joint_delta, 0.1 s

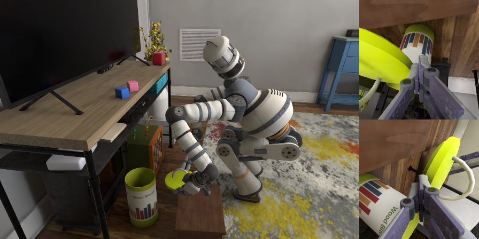R joints 115 -11 61 87 -6 18 -27, 338 300 299, 2 89 -46, -32 44 84, 0. L joints 148 38 -54 119 110 -89 -158, 307 479 309, 62 -14 -77, 0 98 -18, 0. Torso joints 25. Camera 40 1196 1046, 31 -85 -43, -94 -34 0

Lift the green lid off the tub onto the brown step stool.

R444495488484470490474500 L440579560499509494433501
